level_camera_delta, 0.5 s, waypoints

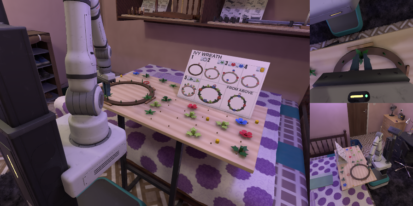R -245 431 898, 0 100 0, -74 0 67, 12. Base. Camera 506, 2 47 88, 100 -4 0

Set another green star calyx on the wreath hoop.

R500527500500500500494 B500500500
